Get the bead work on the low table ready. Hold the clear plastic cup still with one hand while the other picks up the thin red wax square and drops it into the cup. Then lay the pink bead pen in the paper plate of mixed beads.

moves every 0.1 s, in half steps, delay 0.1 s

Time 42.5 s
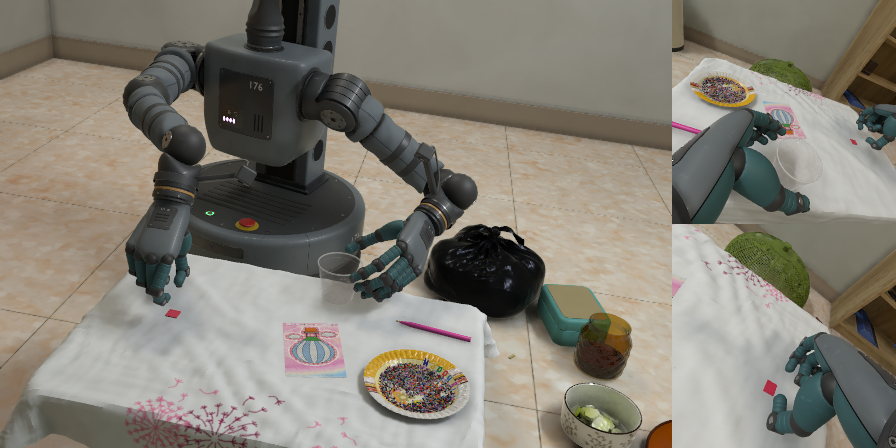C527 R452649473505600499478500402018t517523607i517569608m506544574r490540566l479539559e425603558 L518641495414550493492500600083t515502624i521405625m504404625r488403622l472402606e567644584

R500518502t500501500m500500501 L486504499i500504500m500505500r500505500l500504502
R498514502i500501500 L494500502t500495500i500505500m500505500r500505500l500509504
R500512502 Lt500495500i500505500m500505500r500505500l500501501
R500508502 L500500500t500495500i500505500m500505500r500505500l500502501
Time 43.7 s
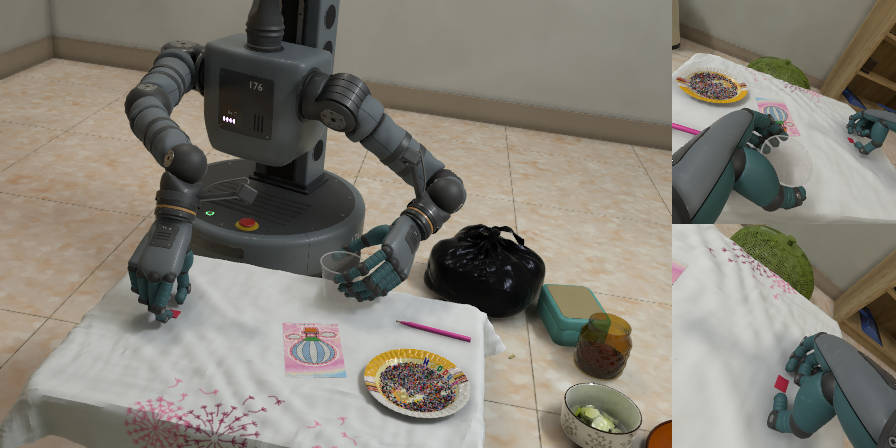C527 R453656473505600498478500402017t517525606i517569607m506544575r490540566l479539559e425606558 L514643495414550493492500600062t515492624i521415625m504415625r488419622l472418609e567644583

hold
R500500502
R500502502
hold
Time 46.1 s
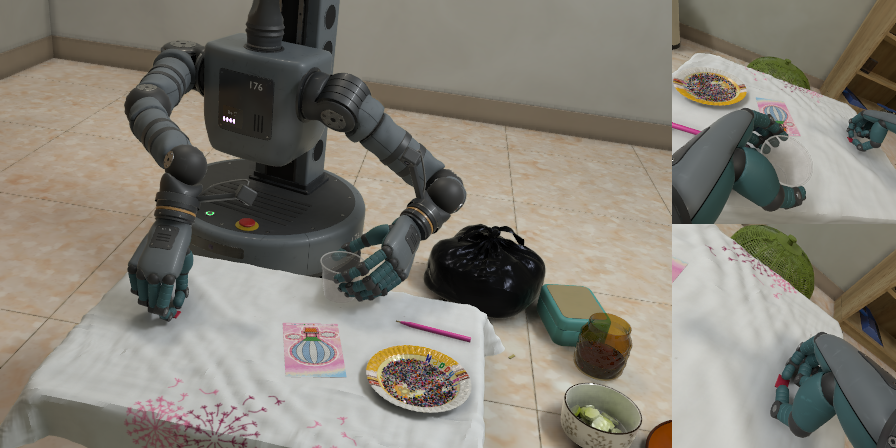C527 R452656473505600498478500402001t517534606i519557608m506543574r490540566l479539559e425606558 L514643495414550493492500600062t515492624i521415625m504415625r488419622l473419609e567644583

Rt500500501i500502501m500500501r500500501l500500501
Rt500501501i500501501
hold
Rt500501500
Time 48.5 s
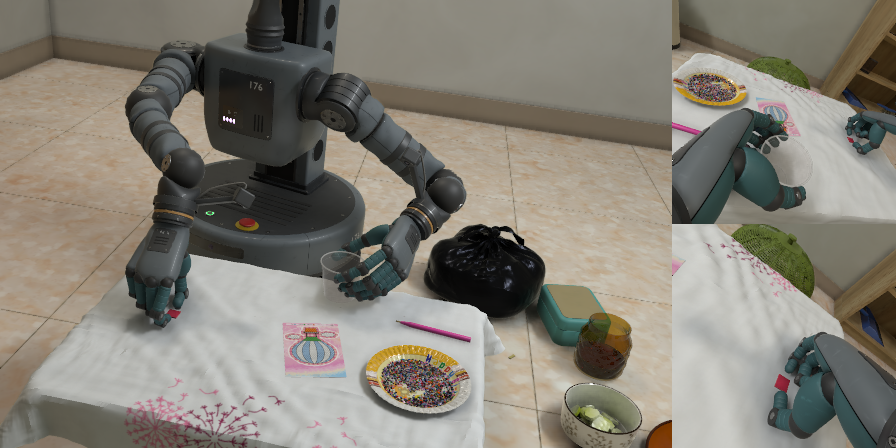C527 R452657472505600498478499402013t517527606i518567608m506544574r490540566l478539560e425607558 L514643495414550493492500600062t515492624i521415625m504415625r488419622l473419609e567644583

R500500502i500495500
Ri500495500
Rt500502500
Rt500503500i500497500
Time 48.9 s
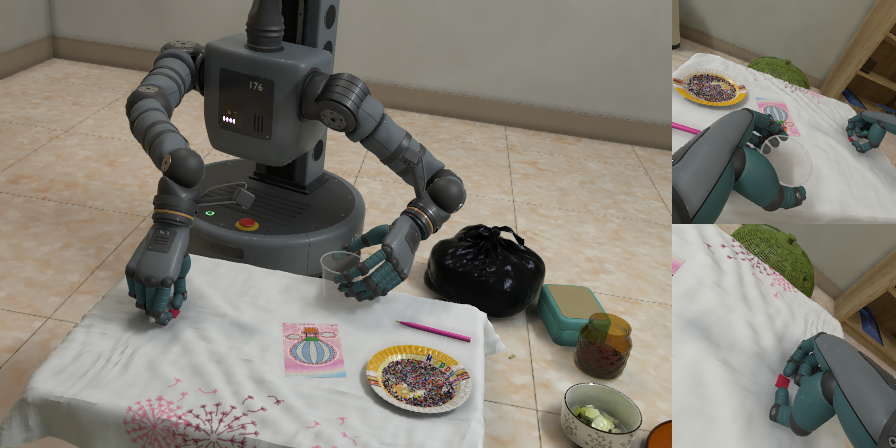C527 R452657472505600498478499402006t517531606i518561608m506543574r490540566l478539560e425607558 L514643495414550493492500600062t515492624i521415625m504415625r488419622l473419609e567644583

Rt500500499i500498499
Rt501503498i501495498m500500498r500500497l501500498
Rm500500497
Rm500500497r500500497l501500497
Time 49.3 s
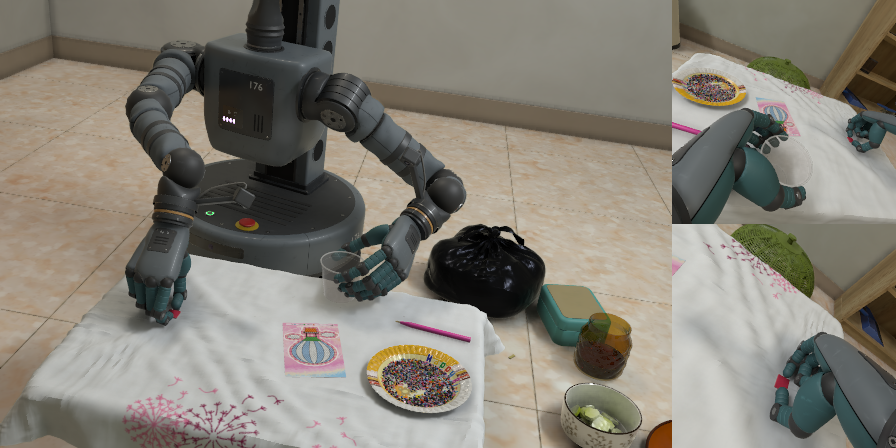C527 R452657472505600498478499402006t517531606i518560608m506543573r490540566l479539559e425607558 L514643495414550493492500600062t515492624i521415625m504415625r488419622l473419609e567644583

Rt500504498m500500497r500500497
Rm500500497r500500497l500500498
Ri501495498m500500497r500500497l500500498
hold
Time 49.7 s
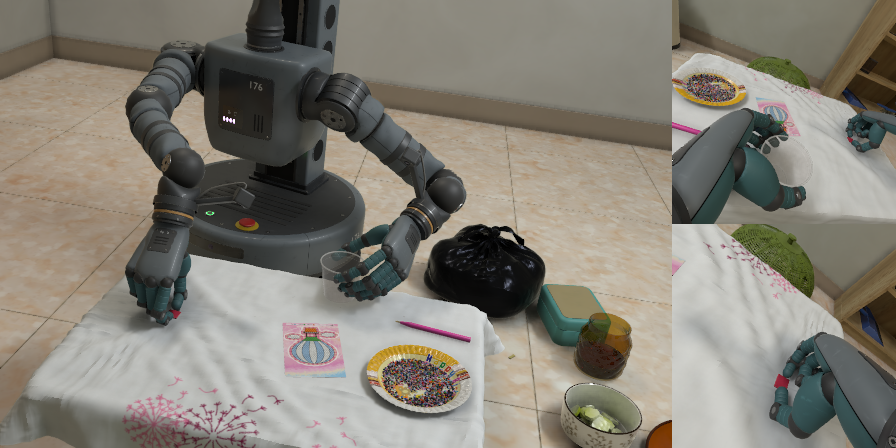C527 R452657472505600498478499402005t518532607i518560608m506543569r490540562l479539556e425607558 L514643495414550493492500600062t515492624i521415625m504415625r488419622l473419609e567644583

Rm500500497r500501498l500501498
hold
hold
R500498504m500501499r499501499l500501499
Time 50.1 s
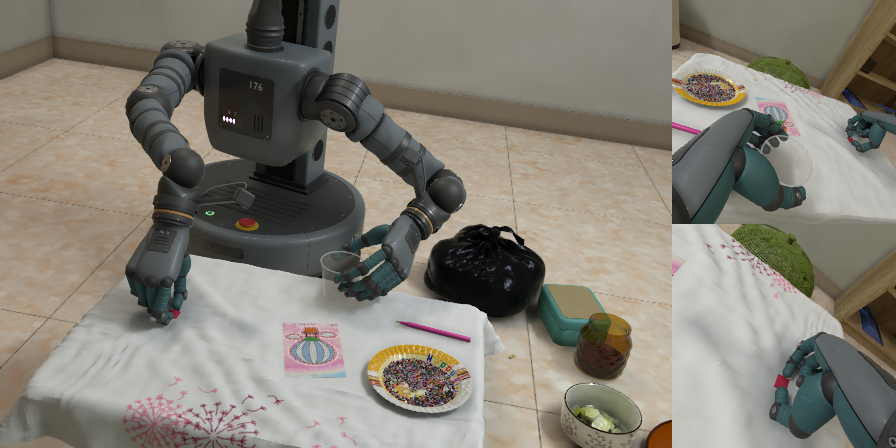C527 R452657472505600498478499402005t518532607i518560608m506544566r490541559l479540554e425607558 L514643495414550493492500600062t515492624i521415625m504415625r488419622l473419609e567644583

R500496504
R500488502
R502480502500500498500r500501499
R512472507500498496500
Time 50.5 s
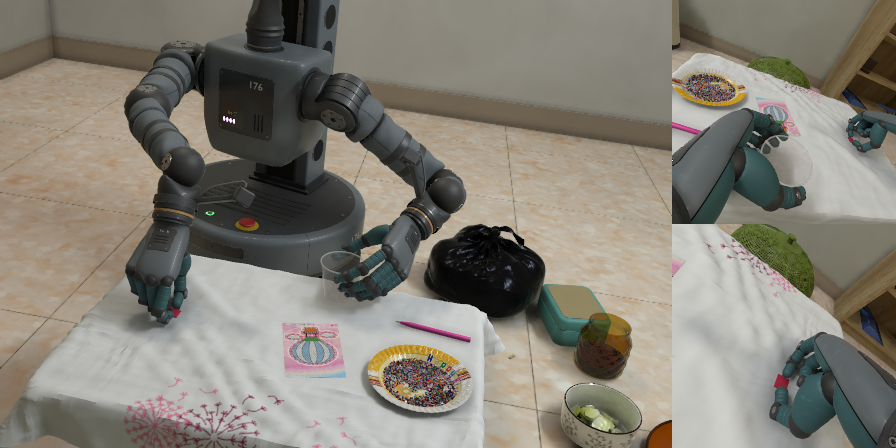C527 R452656473505600499478500402006t518532607i518560608m506544565r490541558l478541553e425606558 L514643495414550493492500600062t515492624i521415625m504415625r488419622l473419609e567644583

R525466512499496492500
R543462519499494486500
R558462526499492480500
R572462531498490476500
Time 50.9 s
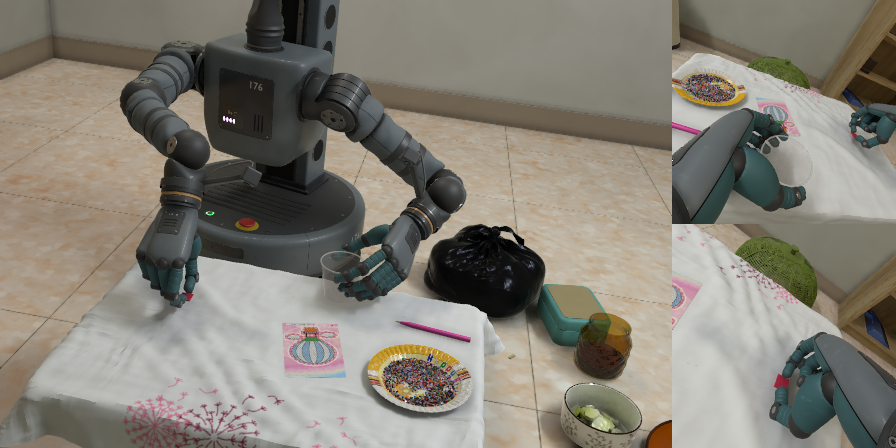C527 R458649475511599498481501402006t518532607i518560608m506544565r490542558l478541553e422603558 L514643495414550493492500600062t515492624i521415625m504415625r488419622l473419609e567644583

R578462533498488474500e488486503
R580464534498488474500e496482502
R582466534498488474500e502484500
R580472534498488474500e506490498
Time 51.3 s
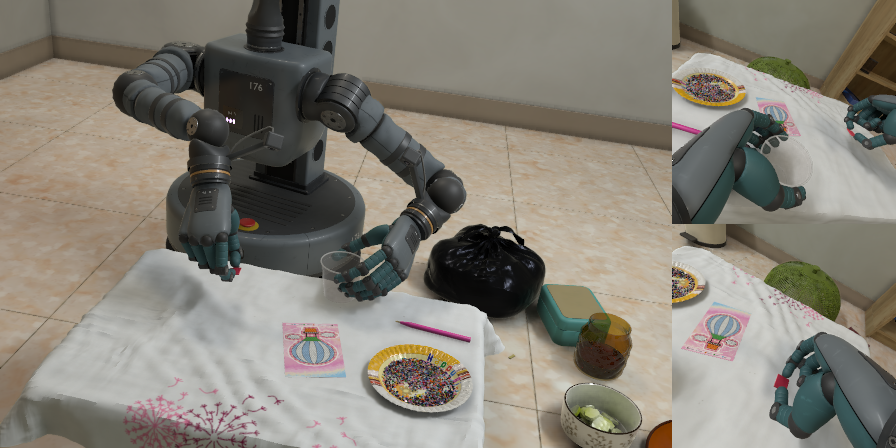C527 R475641482530595499490502401006t518532607i518560608m506544565r490542558l478541553e420600559 L514643495414550493492500600062t515492624i521415625m504415625r488419622l473419609e567644583

R576478531500488476500e508504501
R572490529500490478500e514516497
R570496529498490478500e510516499
R566502529498490478500e510510499
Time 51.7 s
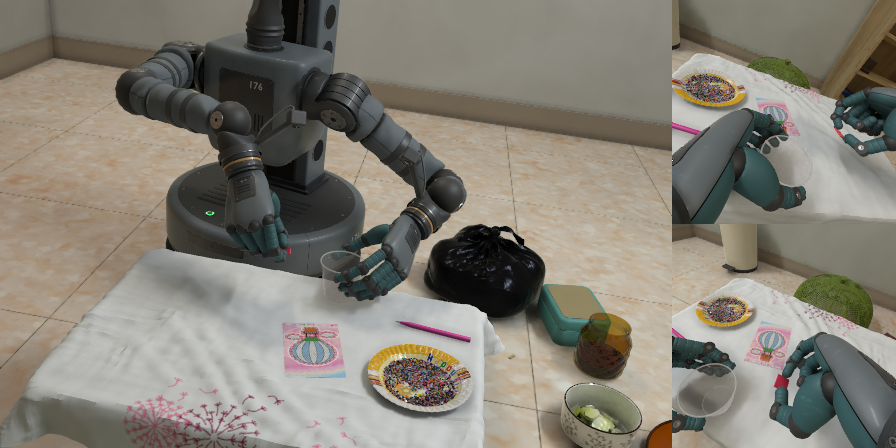C527 R494636489547588501499502400006t518532607i518560608m506544565r490542558l478541553e421600559 L514643495414550493492500600062t515492624i521415625m504415625r488419622l473419609e567644583

R562504526499492480500e518506497
R557504522499494482500e520512497
R547504519499494486500
R533504516499494490500
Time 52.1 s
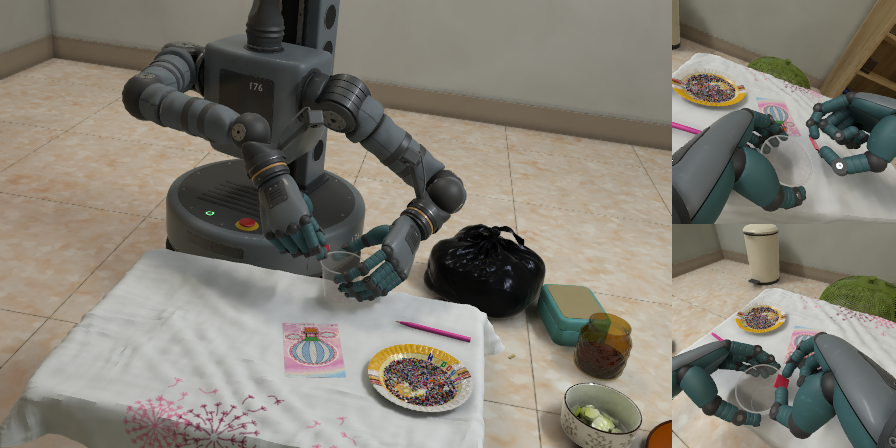C527 R508637494560580504505501400006t518532607i518560608m506544565r490542558l478541553e424602558 L514643495414550493492500600062t515492624i521415625m504415625r488419622l473419609e567644583

R519502509498496494500
R510500505
R502498502500500498500
hold
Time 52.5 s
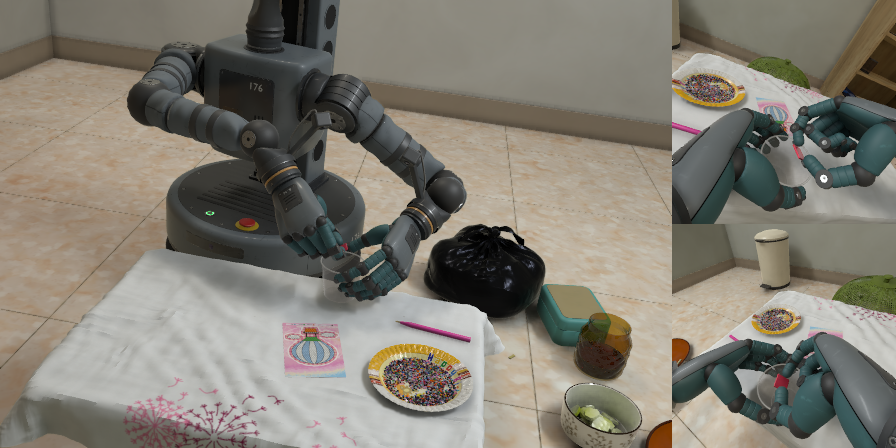C527 R514637496564577505508500400006t518532607i518560608m506544565r490542558l478541553e426604558 L514643495414550493492500600062t515492624i521415625m504415625r488419622l473419609e567644583

hold
hold
Rt500502499i500498499
Rt500499500i500501500
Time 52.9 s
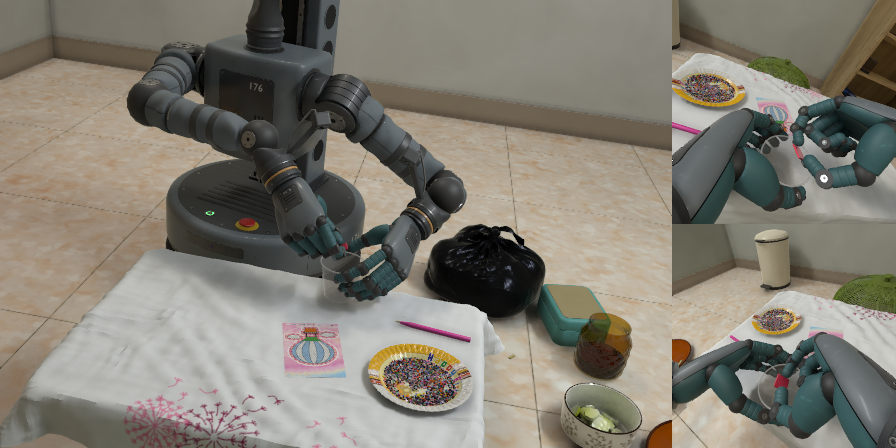C527 R514637496564576505508500400006t518532607i518560608m506544565r490542558l478541553e426604558 L514643495414550493492500600062t515492624i521415625m504415625r488419622l473419609e567644583

hold
Rt500498500i500502500
Rt500494501i499507500m500499504r500499502l500499502
Rm500500506r500497503l500499504
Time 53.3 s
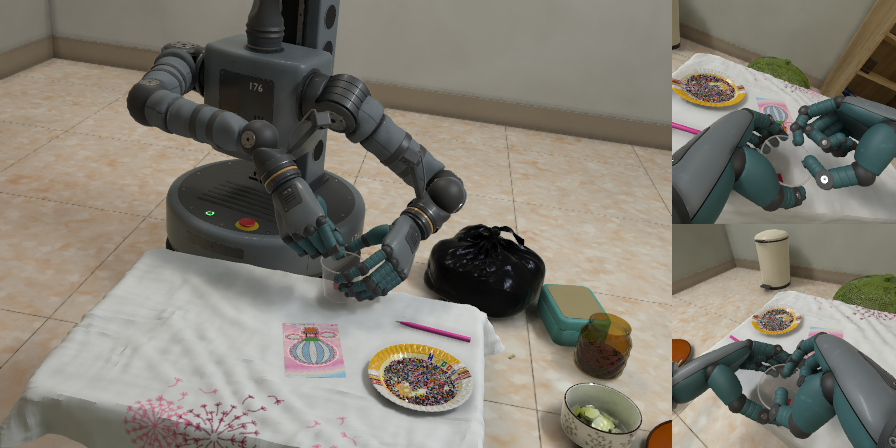C527 R514637496564576505508500400007t518531607i518562608m506544565r490542558l478541553e426604558 L514643495414550493492500600062t515492624i521415625m504415625r488419622l473419609e567644583

Rt499497500m500500506r500499506
Rm500500505r500500505l500500503
hold
Rm500500502r500500502l501500502
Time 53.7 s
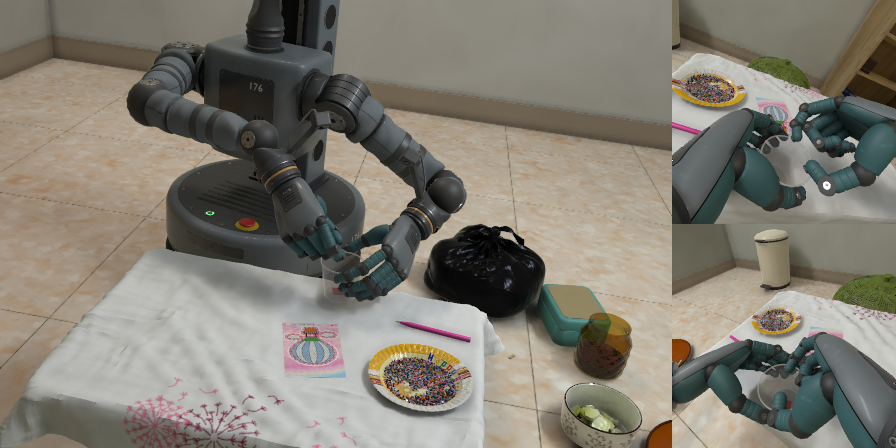C527 R514637496564576505508500400015t517526607i517568608m506544572r490540563l478540557e426604558 L514643495414550493492500600062t515492624i521415625m504415625r488419622l473419609e567644583

Rr500500502
Rm500500501
Rl500499501 Lt499497500i499502500m501501500
R496496506500500504500 Lt500498500i500501500
R489492513498500506500 Lt500501500i501500500m500499500r500499500
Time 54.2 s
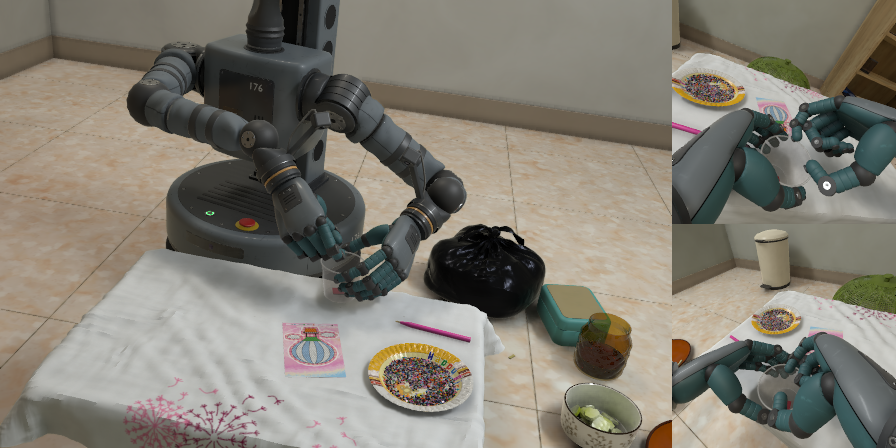C527 R514637496564576505508500400015t517526607i517568608m506544574r490541566l479540559e426604558 L514643495414550493492500600062t515492624i521415625m504415625r488419622l473419609e567644583

R478482527497500512500 Li500499500l500499500
R469474540499500518500 Lt500502500i500498500m499498500r500498500l500498500
R458466551498500522500 L504496500t500502500i500497500m500497500r500497500l500497500
R452460561498500526500 L510494501t500504500i500496500m500495500r500495500l500495500
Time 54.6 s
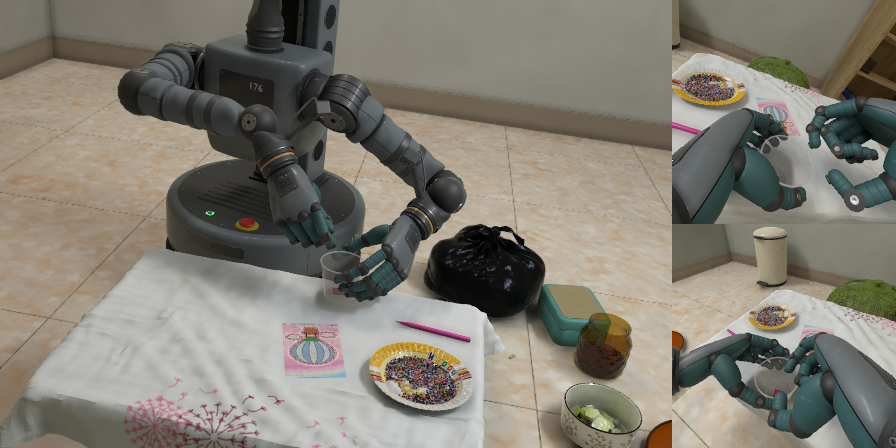C527 R509634502557582504508499400015t517526607i517568608m506544574r490541566l478539559e421598559 L514643495414550493492500600065t515494624i521414625m504414625r488418622l473418609e567644583

R449456567498500530500 L522486504t500509500i500491500m500491500r500486500l500489498
R447456567500500530500 L538478505t500507500r500488500
R452460561500500528500e480424529 L548474505l500494498
R458468553498498524500e486430529 L554472506l500496498
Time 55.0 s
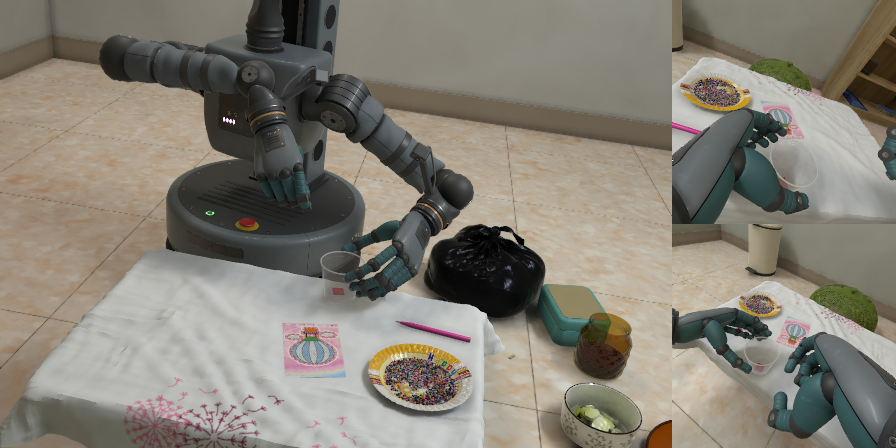C527 R497625515539592502507499400015t517526607i517568608m506544574r490541566l478539559e413585563 L519640495414550493492500600081t515501624i521405626m504406626r488406622l472407608e567644584

R469476540499498518500 L546476505
R480484527501500512500 L530482504
R491490513 L514490503l499498499
R496496506 L506496500
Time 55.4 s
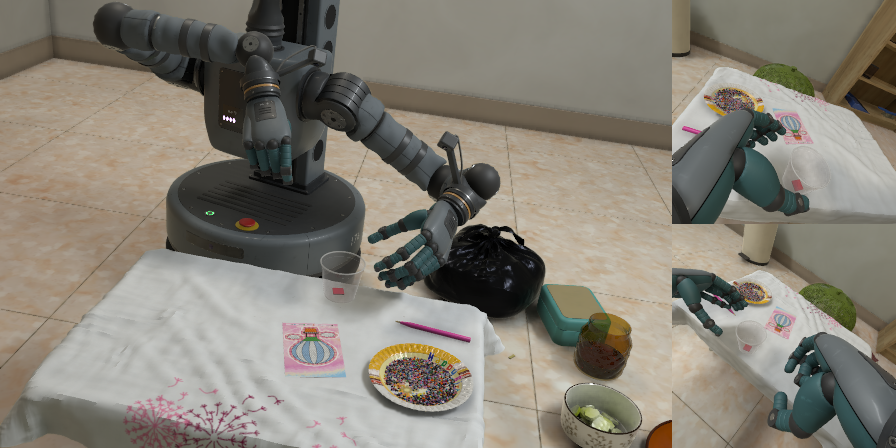C527 R489620524525597501508499400015t517526607i517568608m506544574r490541566l478539559e410574568 L528635496414550493492500600083t515502624i521404625m504404625r488404622l473406607e568641583

Ll499497499
hold
hold
Lm500501500
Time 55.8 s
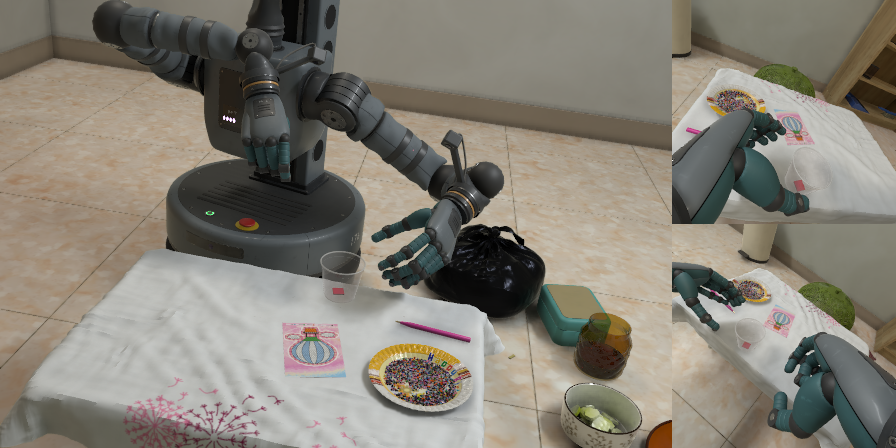C527 R489620525525597502508500400015t517526607i517568608m506544574r490541566l478539559e410573568 L529635496414550493492500600083t515502624i521404625m504404625r488404622l472404607e568641583

Lt500502500i498497500m500514498r500507500l500501501
Lt500506500i496493499m501540482r500534492l502520504
Lt500508499i495492498m502546463r502552469l506548493
Lt500507499i496494499m502531457r502543451l507555467
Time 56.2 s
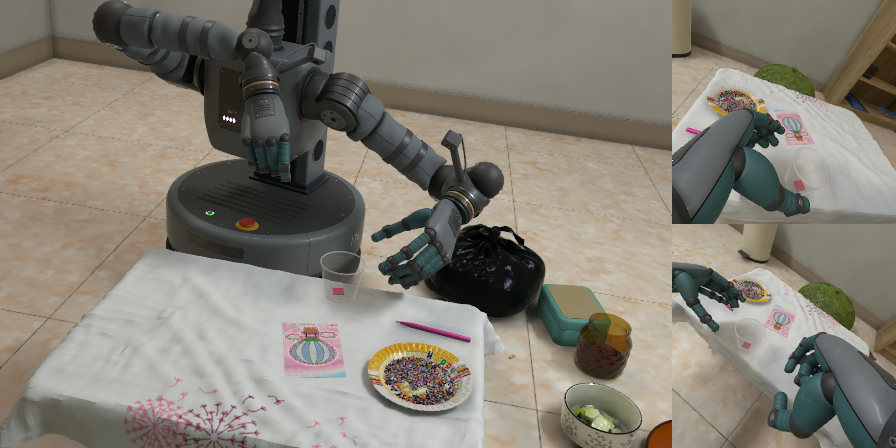C527 R489620525525597502508500400015t517526607i517568608m506544574r490541566l478539559e410573568 L529635496414550493492500600078t515505624i519400625m504424621r487417621l473409608e568641583

Lm501513472r502520457l504534454
Lr501504477l502509465
Lm500501494l500497486
Ll500499496
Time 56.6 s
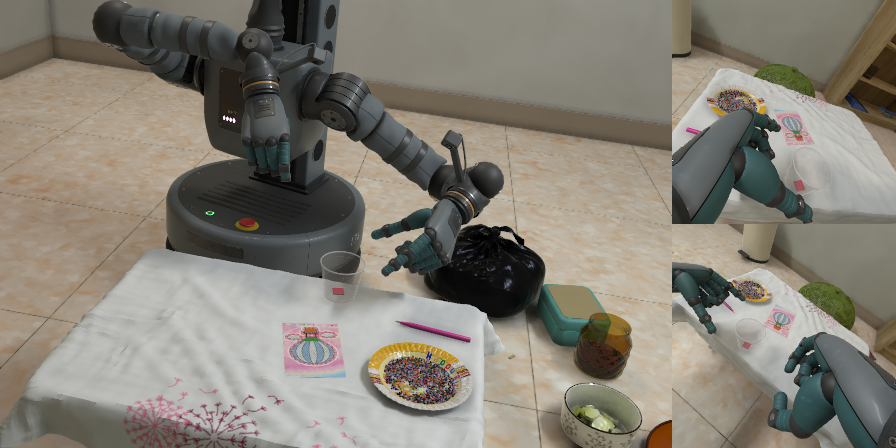C527 R489620525525597502508500400015t517526607i517568608m506544574r490541566l478539559e410573568 L529635496414550493492500600072t515512623i515394624m506457579r490460569l479463566e568641583

Lt500493502i499509502r500500498l500499496
L502500498500502496500t500488502i499514502l500500497
L504500494499502492500t500485500i500516496
L509502489497504486500t500489498i500512493
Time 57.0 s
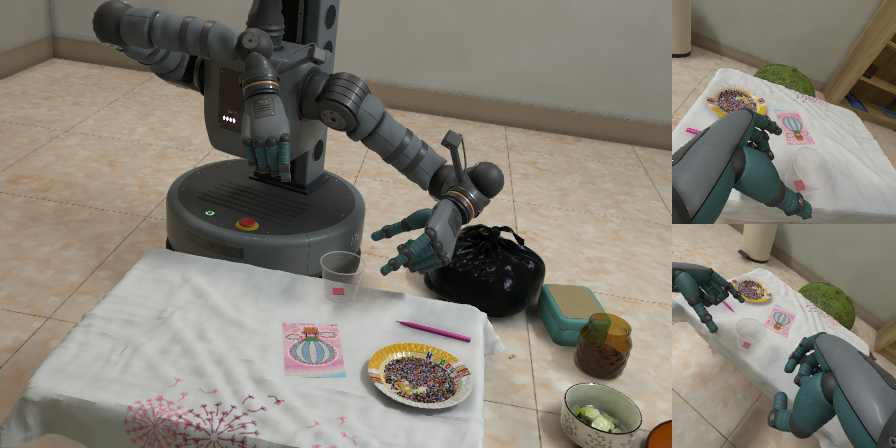C527 R489620525525597502508500400015t517526607i517568608m506544574r490541566l478539559e410573568 L529635496414551494493500600061t515506625i515403625m506456575r490460566l479461560e568641583

L513504483498508478500t500492493i500511485
L517504479496510472500t500491487i501511486
L520504477496510468500t501490485i502510491
L522506477496510466500t501490489i501505497
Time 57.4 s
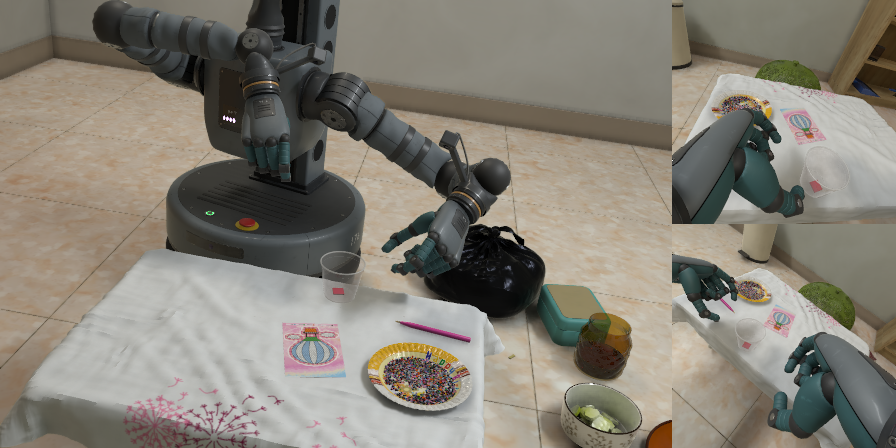C527 R489620525525597502508500400015t517526607i517568608m506544574r490541566l478539559e410573568 L533637492423564497499503600037t515491618i515422611m506456575r490460566l478461560e571636578

L520508477496512466500t501490494i500503499
L520508475496512466500t500497498i500503500
L520508475494510466500t500496499
L520508475494510466500t500498499i501504499m500500499l500500499
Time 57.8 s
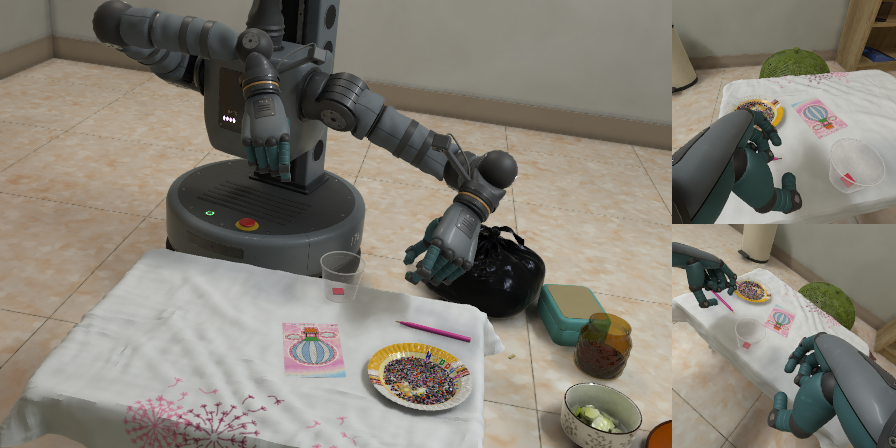C527 R489620525525597502508500400015t517526607i517568608m506544574r490541566l478539559e410573568 L538639487442582501509505600023t516479607i517428608m506456575r490460566l478461560e573628571

L520508475496512466500t500501500i500501500l501500500
L520508477496512466500t500499500i500503499
L520508477494510466500i500499500
L520508477494510466500
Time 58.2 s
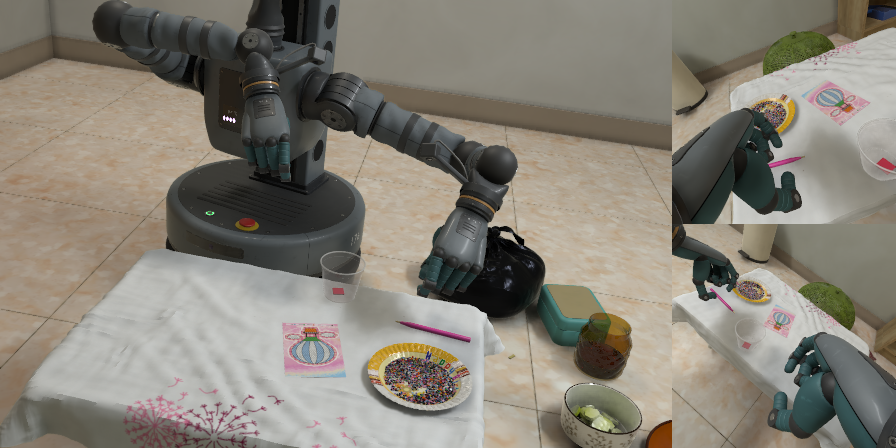C527 R489620525525597502508500400015t517526607i517568608m506544574r490541566l478539559e410573568 L544642481466594503519504598020t516479606i517430607m506456574r490460566l479461560e574620565

L518510477496512468500
L515508479496510472500
L513506483496508476500
L511504489497506482500
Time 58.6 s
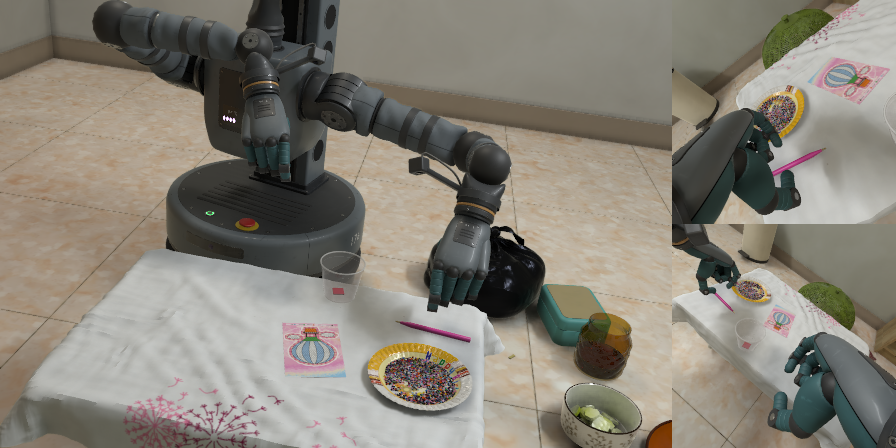C527 R489620525525597502508500400015t517526607i517568608m506544574r490541566l478539559e410573568 L549645476490599501528502596019t516477606i517429607m506456574r490460566l479461560e573614560

L506502494497504488500
L502500498
hold
hold
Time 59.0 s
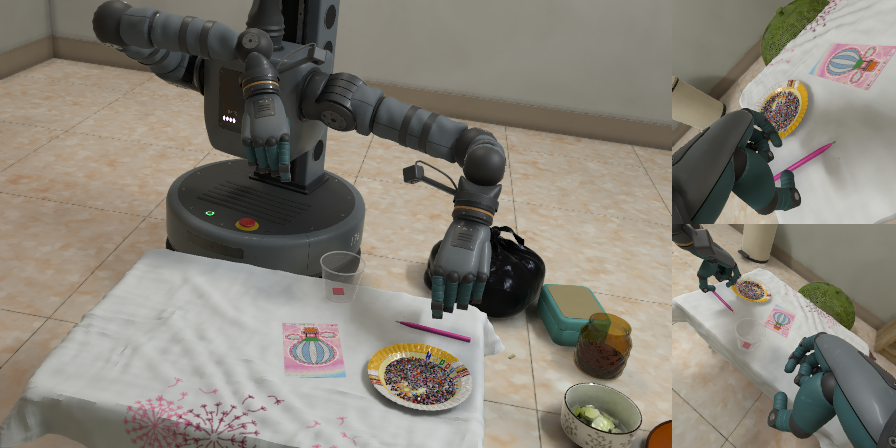C527 R489620525525597502508500400015t517526607i517568608m506544574r490541566l478539559e410573568 L551646474500600500531500595019t516477606i517429607m506456574r490460566l479461560e573612559

hold
hold
L498502502t501495500i500504500
L498508502
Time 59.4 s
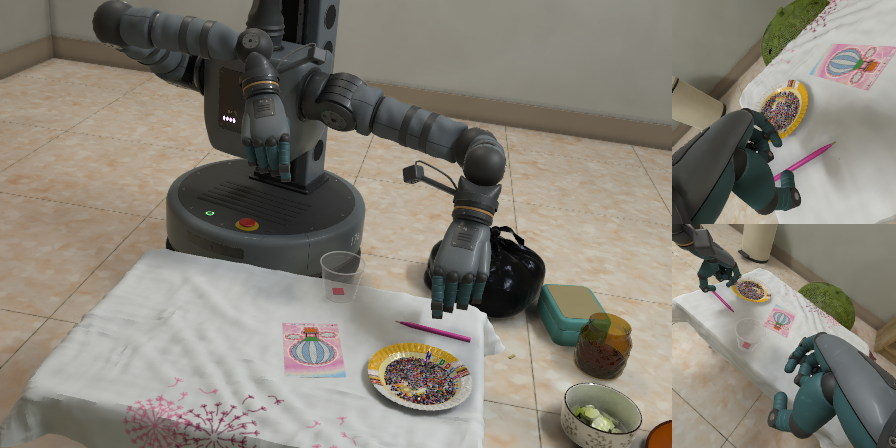C527 R489620525525597502508500400015t517526607i517568608m506544574r490541566l478539559e410573568 L551646474500600500531500595019t516477606i517429607m506456574r490460566l479461560e573612559

L498516502i500504500
L496522500i501504500
L496524500t500499500i500504500
L496524502t500498500m500500501
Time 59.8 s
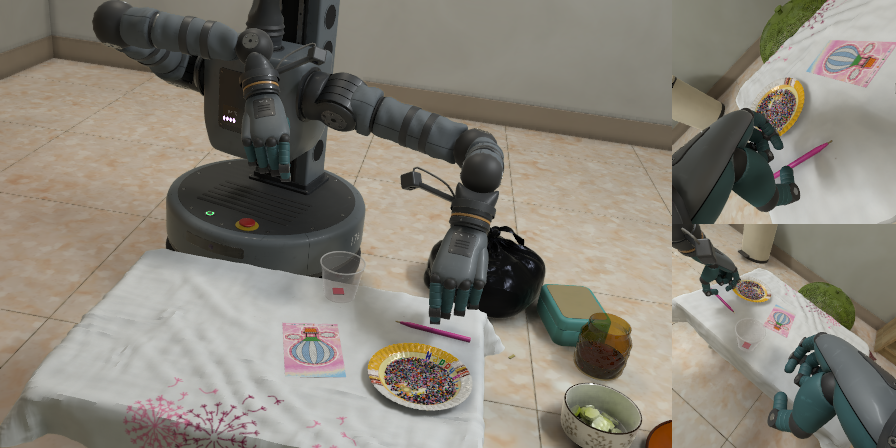C527 R489620525525597502508500400015t517526607i517568608m506544574r490541566l478539559e410573568 L550649473500600500531500595012t517472606i517434607m506456574r490460566l479461560e573613559

L496522502t500499500i499500500
L498520500t501497498i501505498m500500499r500499499l500500499
L500516500t501500500i500501500m501500500r500499500l499500500e502490500
L500512502t500498499i500503499l500500499e502492500
